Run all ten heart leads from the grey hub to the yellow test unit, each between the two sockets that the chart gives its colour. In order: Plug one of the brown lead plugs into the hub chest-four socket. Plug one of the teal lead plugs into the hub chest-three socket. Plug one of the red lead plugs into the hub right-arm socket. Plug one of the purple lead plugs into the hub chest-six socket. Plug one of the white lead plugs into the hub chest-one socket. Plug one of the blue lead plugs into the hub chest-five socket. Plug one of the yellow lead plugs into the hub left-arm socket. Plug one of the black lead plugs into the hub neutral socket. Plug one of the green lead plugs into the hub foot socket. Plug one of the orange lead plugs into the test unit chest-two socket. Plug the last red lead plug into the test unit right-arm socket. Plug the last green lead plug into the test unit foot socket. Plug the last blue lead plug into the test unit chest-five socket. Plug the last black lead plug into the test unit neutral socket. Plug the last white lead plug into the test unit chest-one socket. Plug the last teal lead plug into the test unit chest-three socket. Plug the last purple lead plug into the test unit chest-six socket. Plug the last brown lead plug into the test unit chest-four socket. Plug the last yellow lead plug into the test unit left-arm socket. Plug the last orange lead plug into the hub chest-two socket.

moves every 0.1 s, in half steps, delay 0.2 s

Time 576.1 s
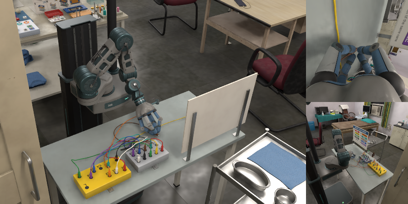C537 R518817608550564442476445420013t500481657i514500656m500514656r482500657e471711654

R500476500
hold
hold
R500500500
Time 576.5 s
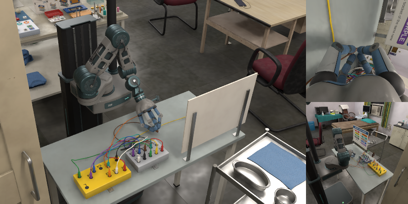C537 R518812608550564442476445420013t500481657i514500656m500514656r482500657e466706652

hold
R499486496500504500500
R498460490502510499500
R494438474503522501500
R488432453501536504500t500502499m500499499
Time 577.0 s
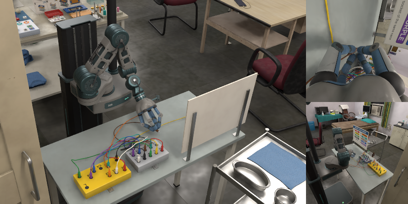C537 R518810608549564441474445420013t500481657i514500656m500514656r482500657e465705651

R487440434500546504500t500503499i498500499m500498499r505500498
R488456423498548505500i497500498m500497498r506500497
R494488423497544503500t500504498i496500498m500497498r507500497
R506528431497538499500t500505498i496500498m500496498r508500496
